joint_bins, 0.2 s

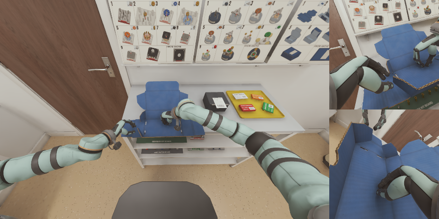R joints 49 32 -53 99 69 -72 28, 466 -10 15, 0 0 -100, 56 83 0, 2, tips 13 32 104, 18 47 105, 3 47 105. L joints 23 69 -52 134 6 -48 123, 402 159 62, 28 -56 -78, -96 -8 -28, 15, tips 12 -26 105, 18 -53 106, 3 -53 105. Torso joints 284. Base. Head 0 45. Camera 115 0 549, 65 0 -76, 0 -100 0

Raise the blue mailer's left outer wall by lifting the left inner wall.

128 128 128 128 128 128 128 13 128 128 128 128 128 128 128 128 128 120 125 130 137 122 95 128 143 128 137 128 128 119 128 128 121 128 128 128 128 128 128 128
